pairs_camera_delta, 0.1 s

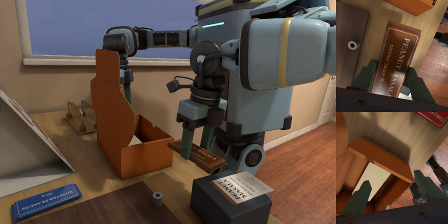R -163 -32 766, 8 98 20, 22 -21 95, 80. L 64 87 492, -12 93 36, 75 -15 65, 57. Base. Camera 346, 7 -95 -29

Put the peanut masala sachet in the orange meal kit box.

R: position x=-21 y=+1 z=+44 rotation rx=+1.8 ry=-14.7 rz=-1.1 | L: position x=+0 y=-1 z=+0 grip=-5 | base forward=+0 left=+0 turn_left=+0.0
